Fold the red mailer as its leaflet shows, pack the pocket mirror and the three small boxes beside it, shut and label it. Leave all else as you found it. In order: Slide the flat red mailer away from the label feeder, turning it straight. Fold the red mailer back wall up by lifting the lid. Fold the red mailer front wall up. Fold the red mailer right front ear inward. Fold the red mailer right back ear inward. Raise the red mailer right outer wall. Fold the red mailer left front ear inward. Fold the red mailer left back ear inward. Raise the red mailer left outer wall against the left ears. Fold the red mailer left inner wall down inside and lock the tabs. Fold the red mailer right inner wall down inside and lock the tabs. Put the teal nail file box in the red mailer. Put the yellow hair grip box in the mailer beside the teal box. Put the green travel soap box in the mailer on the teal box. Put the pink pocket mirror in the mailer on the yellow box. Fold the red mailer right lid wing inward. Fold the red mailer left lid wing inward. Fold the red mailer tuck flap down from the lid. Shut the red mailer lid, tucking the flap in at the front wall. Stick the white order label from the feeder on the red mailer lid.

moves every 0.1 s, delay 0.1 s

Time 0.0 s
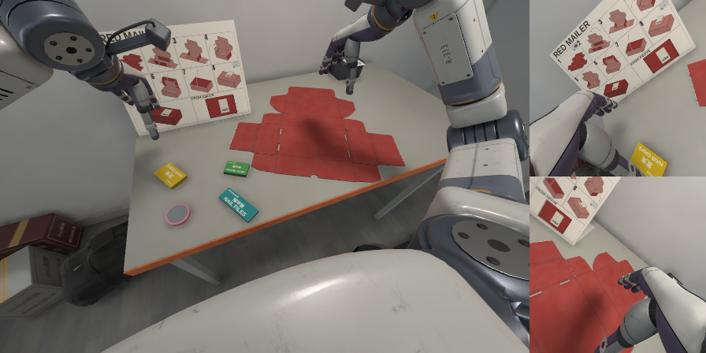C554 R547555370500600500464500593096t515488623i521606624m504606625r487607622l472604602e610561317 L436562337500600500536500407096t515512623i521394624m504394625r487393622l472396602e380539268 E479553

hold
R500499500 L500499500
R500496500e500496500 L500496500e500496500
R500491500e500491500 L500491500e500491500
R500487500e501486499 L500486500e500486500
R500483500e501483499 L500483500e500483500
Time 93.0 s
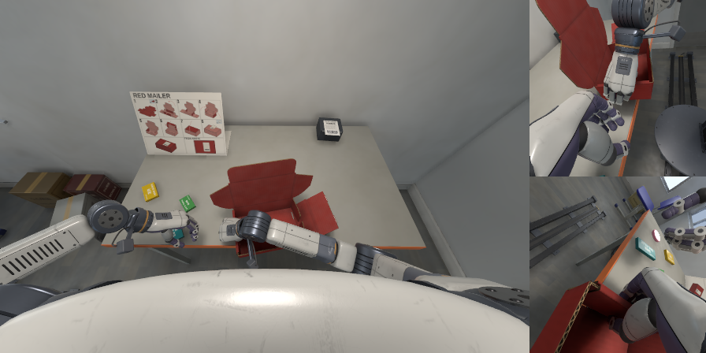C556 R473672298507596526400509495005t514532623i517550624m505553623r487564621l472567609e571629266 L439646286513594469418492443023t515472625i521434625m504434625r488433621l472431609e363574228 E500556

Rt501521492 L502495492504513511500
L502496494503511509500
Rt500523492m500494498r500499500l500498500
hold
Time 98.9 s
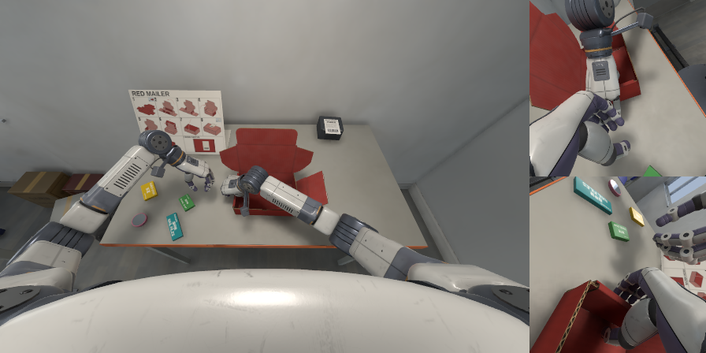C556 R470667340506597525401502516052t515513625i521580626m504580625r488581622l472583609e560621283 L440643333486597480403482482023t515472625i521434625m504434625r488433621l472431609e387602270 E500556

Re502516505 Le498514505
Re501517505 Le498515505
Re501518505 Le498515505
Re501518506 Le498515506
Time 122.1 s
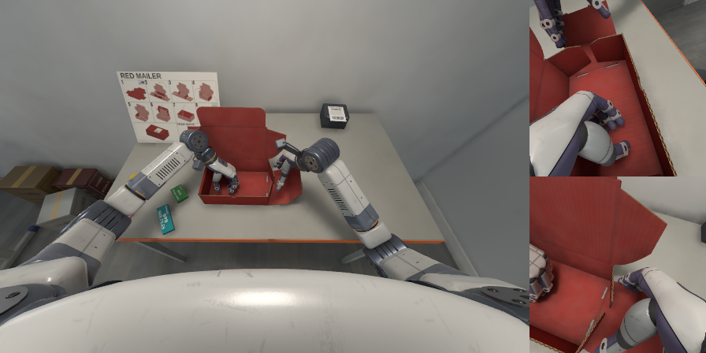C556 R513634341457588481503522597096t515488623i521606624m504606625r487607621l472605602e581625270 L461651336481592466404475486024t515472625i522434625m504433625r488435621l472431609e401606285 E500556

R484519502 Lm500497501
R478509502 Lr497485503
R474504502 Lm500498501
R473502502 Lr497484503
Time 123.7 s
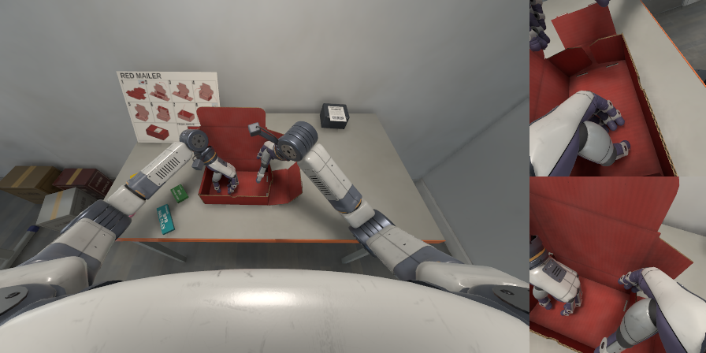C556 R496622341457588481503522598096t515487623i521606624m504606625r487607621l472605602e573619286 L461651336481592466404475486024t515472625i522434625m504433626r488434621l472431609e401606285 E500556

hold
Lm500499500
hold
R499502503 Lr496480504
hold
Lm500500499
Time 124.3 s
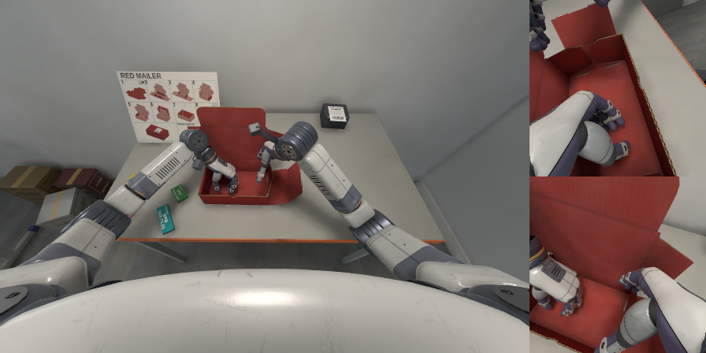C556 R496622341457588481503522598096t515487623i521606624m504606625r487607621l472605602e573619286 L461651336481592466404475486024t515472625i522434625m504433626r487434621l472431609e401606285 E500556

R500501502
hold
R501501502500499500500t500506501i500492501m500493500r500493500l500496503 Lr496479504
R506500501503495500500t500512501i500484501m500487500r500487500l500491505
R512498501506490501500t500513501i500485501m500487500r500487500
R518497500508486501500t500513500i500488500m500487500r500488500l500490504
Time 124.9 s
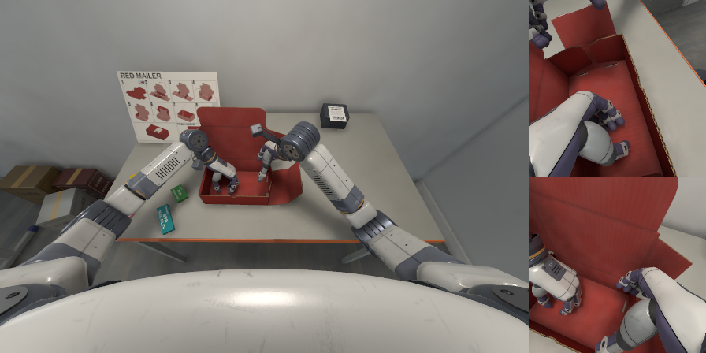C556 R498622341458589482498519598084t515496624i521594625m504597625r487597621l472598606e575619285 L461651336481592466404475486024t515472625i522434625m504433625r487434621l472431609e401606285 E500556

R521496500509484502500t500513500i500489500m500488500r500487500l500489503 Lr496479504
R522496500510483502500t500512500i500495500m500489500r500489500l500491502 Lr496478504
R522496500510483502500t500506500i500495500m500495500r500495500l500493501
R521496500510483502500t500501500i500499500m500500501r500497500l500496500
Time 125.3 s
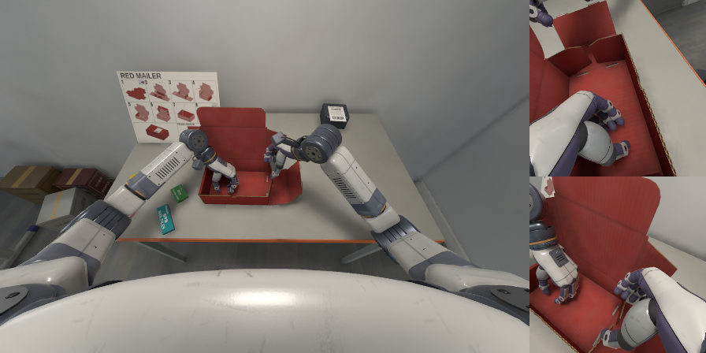C556 R506619341460590485476506597057t515511624i521583625m504582625r487583621l473586609e587618281 L461651336481592466404475486024t515472625i522434625m504433625r487434621l472431609e401606285 E500556

R521496500510483502500t500507500i500494500m500499500
R521496500510483501500t500501500i500499500m500498500
R522496500510483501500t500507500i500496500m500497500
R522497500510483502500t500498500i500501500m500499500 Lr496477504
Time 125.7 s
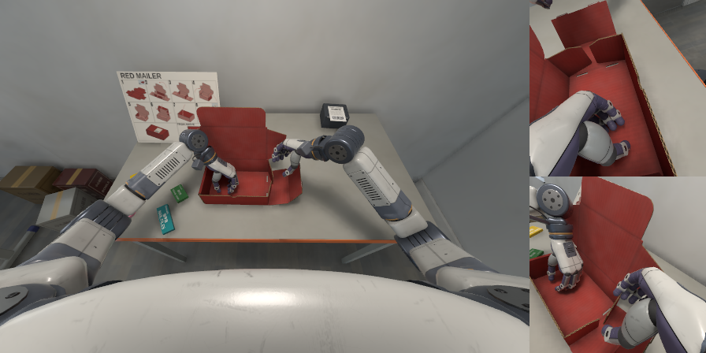C556 R515617340462592488453491588050t515515624i521579625m504581625r487581621l473583609e599614276 L461651336481592466404475486024t515472625i522434625m504433625r487434621l472431609e401606285 E500556

R522498500510483502500i500501500
R521500501510483502500i500502500
R521504502510483501500
R521509504510483501500
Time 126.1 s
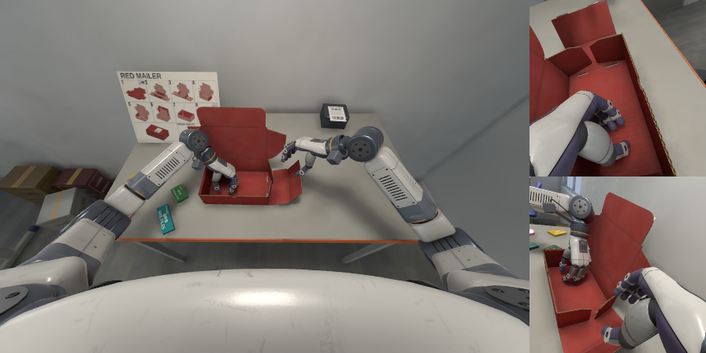C556 R523616339461592492436479574051t515514624i521580625m504580625r487581621l473583609e609610271 L461651336481592466404475486024t515472625i522434625m504433625r487434622l472431609e401606285 E500556

R520511504510483502500
R520511504510483502500
R520511504510483501500
R521511504510483501500
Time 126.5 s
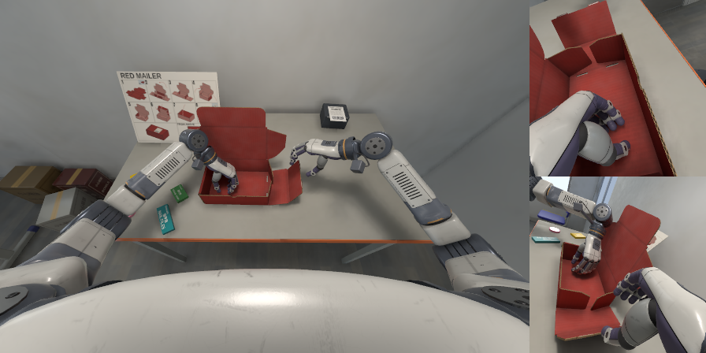C556 R532620340461592497420467550052t515514624i521580625m504580625r487581621l473583609e613607267 L461651336481592466404475486024t515472625i522434625m504433625r488434622l472431609e401606285 E500556

R521511504510483501500 Lr496477503
R521511504510482501500
R520511504510483502500
R519513504510484503500 Lr496476503
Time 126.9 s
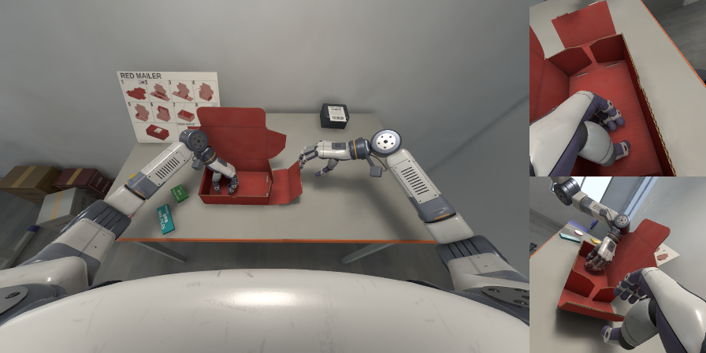C556 R540623341459591500412461528052t515514624i521580625m504580625r487581621l473583609e614607266 L461651336481592466404475486024t515472625i522434625m504433625r488433621l472431609e401606285 E500556

R517517503509486505500
R513526503506491510500
R509536502503496515500
R504540502501499516500
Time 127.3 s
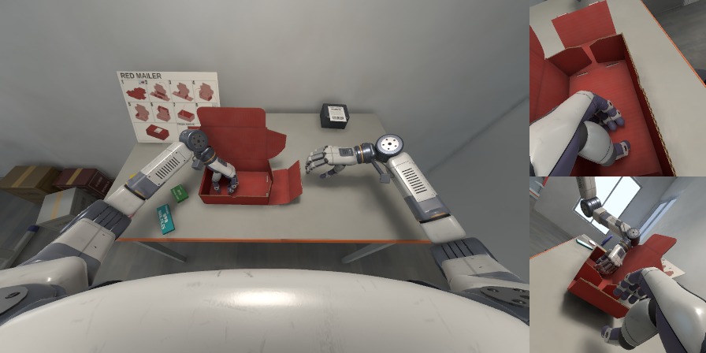C556 R547631341449586503414449505052t515514624i521580625m504581625r487581621l473583609e612609266 L461651336481592466404475486024t515472625i522434625m504433625r488433621l472431609e401606285 E500556

R499538502501500514500
R493532503
R488525502500500503500
R491514502
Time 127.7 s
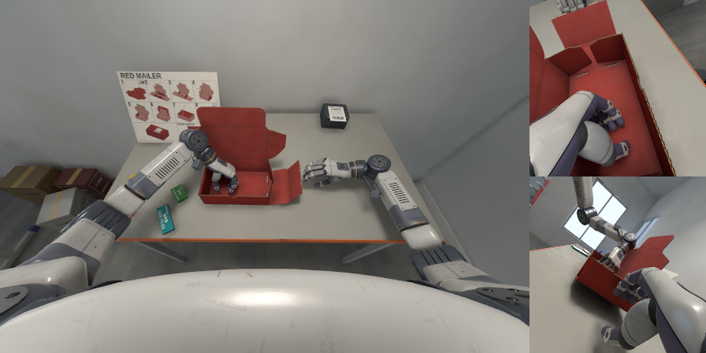C556 R545645341436576504424435504052t515514624i521580625m504580625r487581621l473583609e604617263 L461651336481592466404475486024t515472625i522434625m504433625r488433621l472431609e400606285 E500556

hold
hold
hold
hold
R490501503
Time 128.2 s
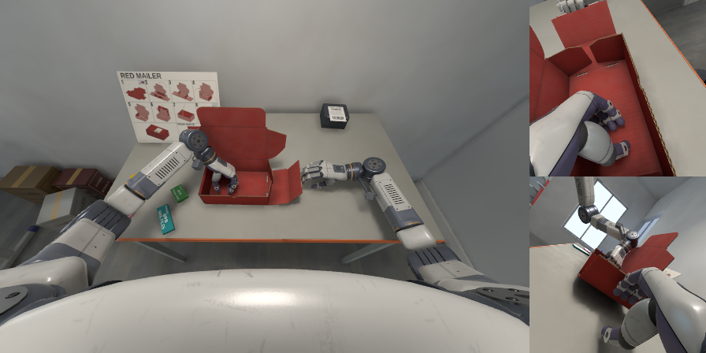C556 R544647341435576503424435504052t515514624i521580625m504580625r487581621l473583609e602618264 L461651336481592466404475486024t515472625i522434625m504433625r488433621l472431609e401606285 E500556

R480501503500500502500 Lr496477503
R472500502500500506500
R471497502500500510500
R470494502500500513500
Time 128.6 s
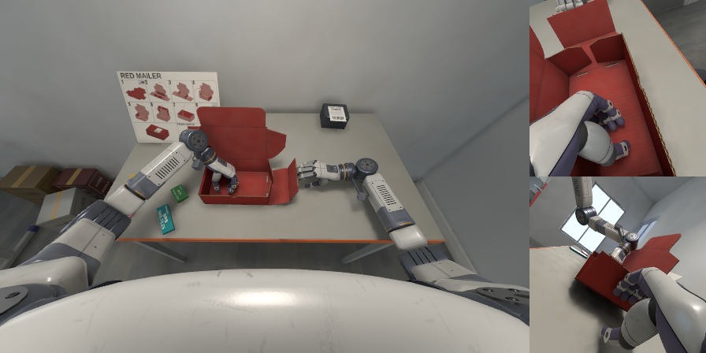C556 R536646342432573504427431504052t515513624i521580625m504580625r487581621l473583609e599620264 L461651336481592466404475486024t515472625i522434625m504433625r488433621l472431609e401606285 E500556

R471491502501500514500 Lr496477504
R471489502501500513500
R470487502500500511500i500504500 Lr496477504
R469486503500500508500i500504500e485505502
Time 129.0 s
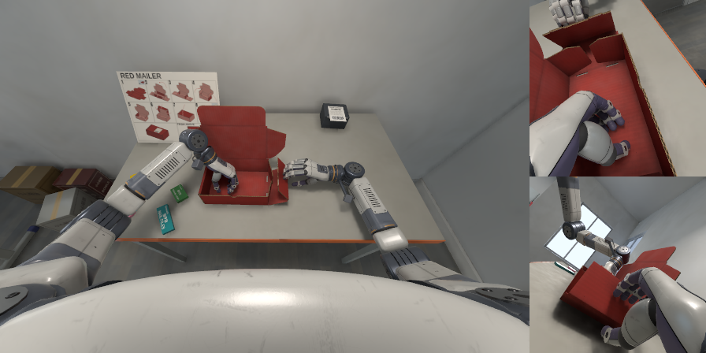C556 R524641342419559504441419503051t515514624i521578625m504580625r487581621l473583609e590624264 L461651336481592466404475486024t515472625i522434625m504433625r488433621l472431609e400606285 E500556

R469487503500500505500
R470488503500500501500
R472491502500500497500i500499500m500499500
R474494502499501493500i500499500
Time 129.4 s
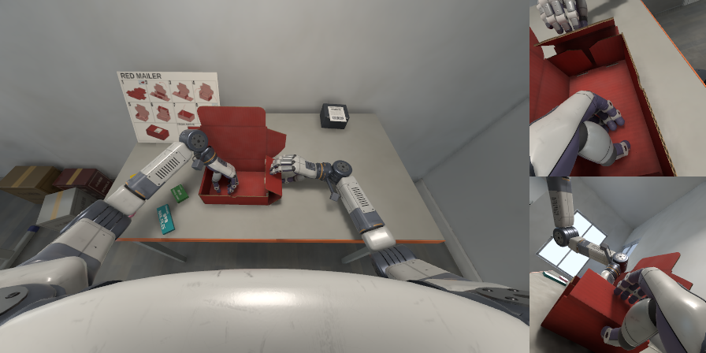C556 R511636342416554504446416503053t515513624i521581625m504581625r487581621l473583609e584626265 L461651336481592466404475486024t515472625i522434625m504433625r488433621l472431609e401606285 E500556

R477497503499501490500 Lr495478503
R482500503499500486500m500498500
R486502503499500483500
R489504502498500482500t500501500
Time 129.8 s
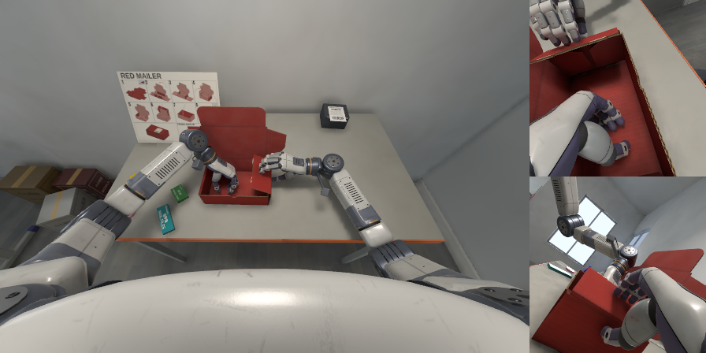C556 R503635342426567504433426503053t515513624i521580625m504581625r487581621l473583609e584626268 L461651336481592466404475486024t515472625i522434625m504433625r487433621l472431609e401606285 E500556

R490506502498500481500
R492507502499500481500 Lr496478504
R493507503499500481500 L499510500
R493507503499500481500
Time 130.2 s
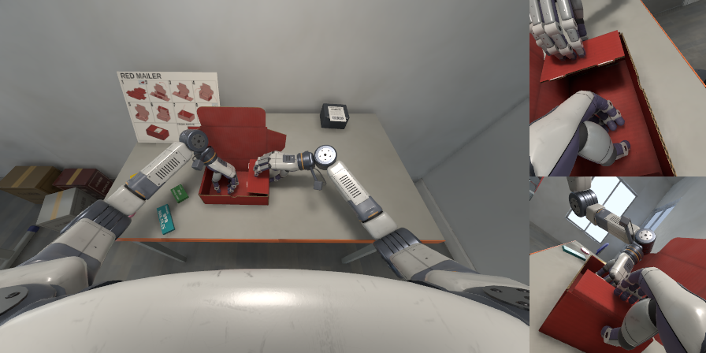C556 R501637342444583503418443504052t515513624i521580625m504580625r487581621l473583609e588621274 L461651336481592466404475486024t515472625i522434625m504433625r487433621l472431609e401606285 E500556

R493508503498500481500
R494510502498500481500
R494510502499500481500
R495511502499500482500
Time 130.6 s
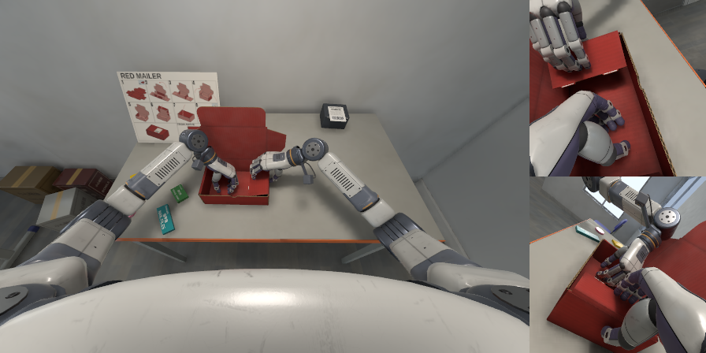C556 R499640342471596502405471505052t515513624i521580625m504580625r487581621l473583609e588616282 L461651336481592466404475486024t515472625i522434625m504433625r487433621l472431609e400606285 E500556

R495511502499500482500
R496511503499500483500m499500500
R496509503499500486500
R497506502499500491500m500501500
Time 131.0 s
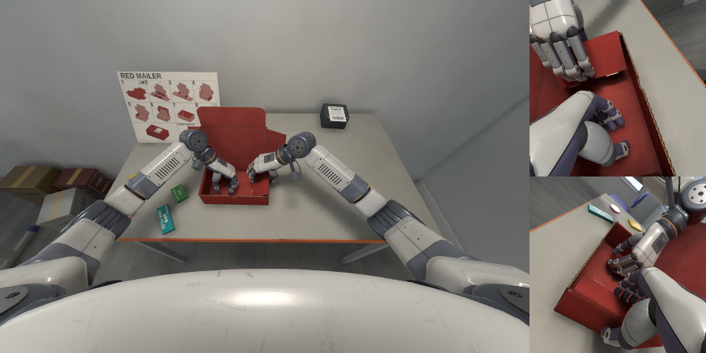C556 R498644343495600501400495506052t515513624i521580625m504580625r487581621l473583609e584612290 L461651336481592466404475486024t515472625i522434625m504433625r487433621l472431609e401606285 E500556

R499504502 Lr497478504
hold
hold
hold
R501503501501500500500t500501500i500495500r500495500l500495500
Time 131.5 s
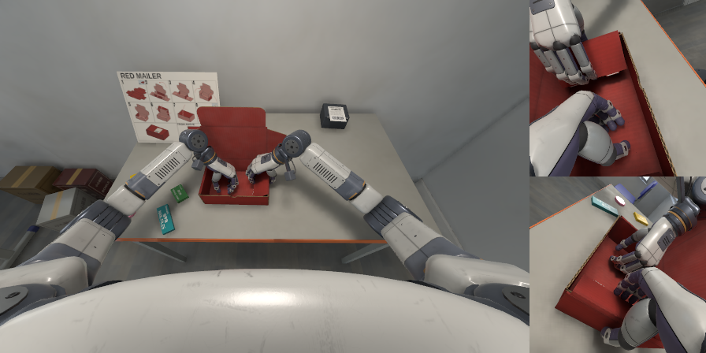C556 R498645343500600501400500506053t515513624i521580625m504581625r487581621l473583609e582611292 L461651336481592466404475486024t515472625i522434625m504433625r488433621l472431609e400606285 E500556

R503504500502500500500
R505506499503500499500t500507500i500498500m500498500r500495500
R506506500504500499500t500509499i500499500
R506506500504500499500i500498500m500497500r500498500l500498500 Lr496478503
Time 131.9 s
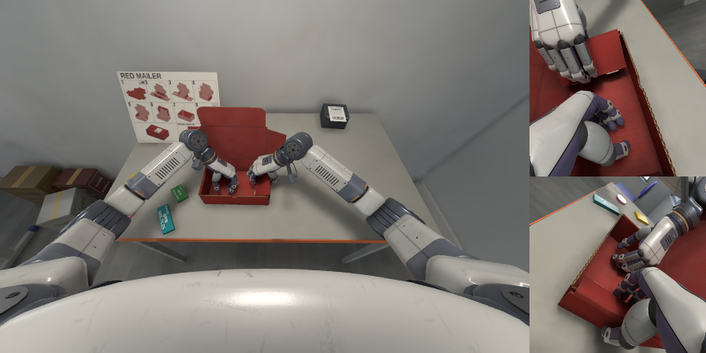C556 R500646342501600504400500506048t515516624i521578625m504580625r487576621l473578609e584612291 L461651336481592466404475486024t515472625i522434625m504433625r488433622l472431609e401606285 E500556

R506506499504500499500t500505500i500495500m500497500r500497500l500497500
R506506499505500499500t500504500m500497500l500497500
R506505500505500499500t500504500i500495500m500497500r500497500l500497500
R505504500504500501500t500504499i500494499m500496499r500496500l500497500 Lr495478504
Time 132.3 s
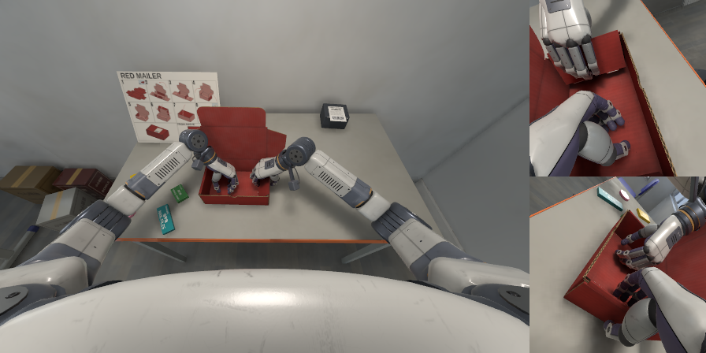C556 R502647341501599510400501506040t515522624i521577626m504577625r487574622l473575609e587613288 L461651336481592466404475486024t515472625i522434625m504433625r488433621l472431609e401606285 E500556

R505503501502500503500i500494499r500496500l500497500
R504502501501500504500t500503500m500497500r500499500l500497500
Ri500495499r500498500 Lr495479504
Ri500495500m500498500
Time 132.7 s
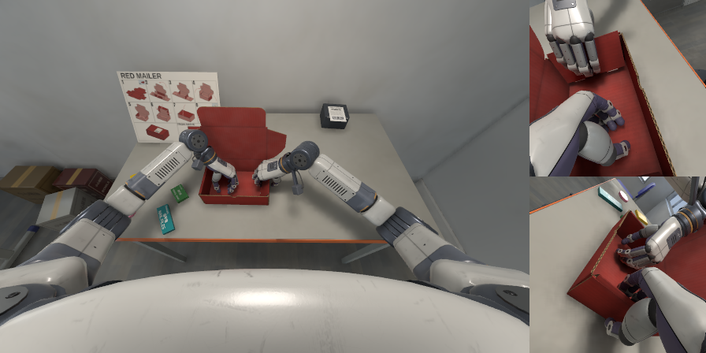C556 R503648341498599515400497506033t515527623i521574625m504574625r487572622l473571609e590614285 L461651336481592466404475486024t515472625i522434625m504433625r487433622l472431609e401606285 E500556

R500501502t500503500i500494500m500496500l500498500 L500501502500500500500
Rt500504499i500493499m500496499
Rt500506499i500493499m500496500r500498499l499497500 Lr497482502
R500501501t501508498i500493499m500496499r500498499l499497500 Lr498485501
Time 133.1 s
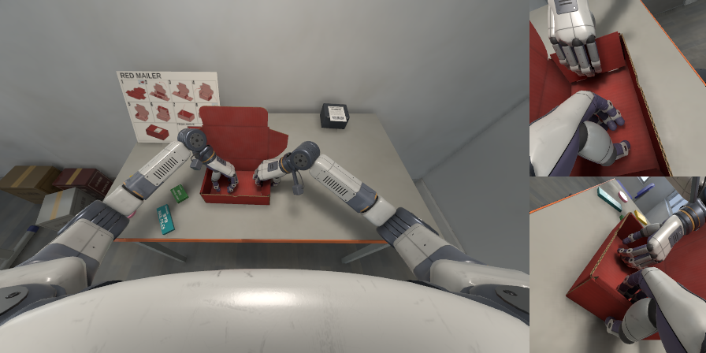C556 R503648341498599514400497506027t515528623i521570625m504571625r487570622l473569609e590614284 L461649336482593468404476485024t515472625i522434625m504433625r486426624l472431609e400605284 E500556

Rt501509498l500498500 Lr498487501
Rt501510497i500492498m500496499l500498500 Lr499490501
Rt501511497i500492498 Lr499493501
Rt501512497i500491498m500496499r500499500 Lr499495501
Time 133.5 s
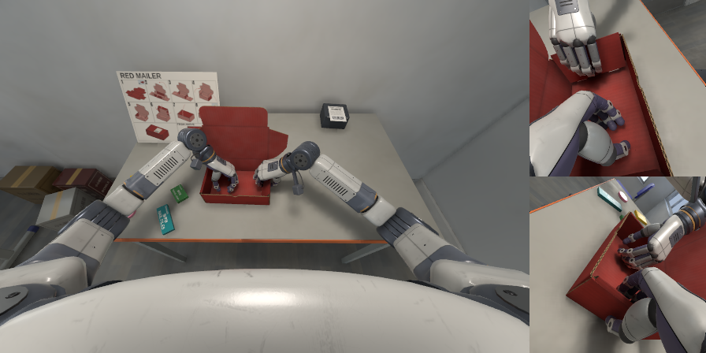C556 R503648341498599514400497506025t515529623i521569625m504569625r487568621l473567609e590614284 L461649336482593468404477485024t515472625i522434625m504433625r486423624l472431609e400605285 E500556

Rt501513496 Lr499497501
Rt501514496i499491498m500496499l500499500 Lr499499500
Rt501516495i499490498r500499500 Lr499501500
Rt501516495m500495499 Lr500503500
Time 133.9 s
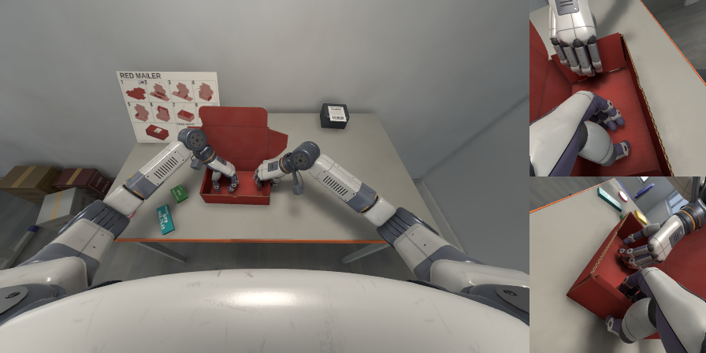C556 R503648341498599514400497506022t516530623i521568625m504568625r487568621l472566609e590614284 L461649336482593468404477485024t515473625i522434625m504433625r486424624l472431609e400605284 E500556

Rt502517495i500489497r500499500l500499500 Lr500505499
Rt502518494i500487496m501494498r500498500 Lr500505499
Rt502518494i500486496m501493498l500499500 L499505498r500505499
R502499500500500502500t502518494i499485496m500492498l500499500 L499510498496499502500r500505499
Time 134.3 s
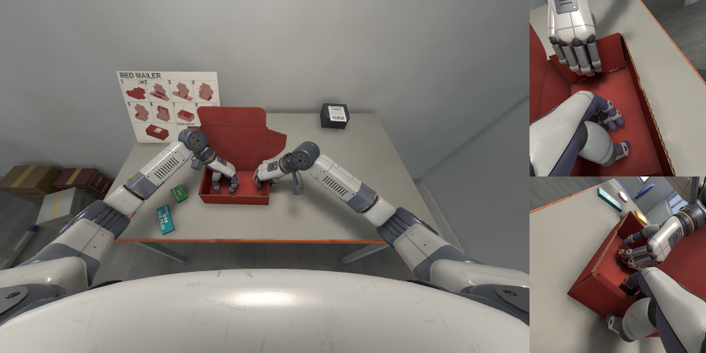C556 R503648341498599514400497506019t516533623i521567625m504568625r487567621l472564609e590614284 L461650336482593467404476486024t515473625i522434625m504433625r487429622l472431609e400605284 E500556

R503499500500500505500t502519493r500497499 L499515497495499503500
R504499501501500507500t502520493i499484495m500491497l500498500 L498515497495499503500r500502500
R504499502501501508500t502520492i499482494m501489496r501496499 L497513497m500499501r500498502
R504499502501501508500 Lr500495504
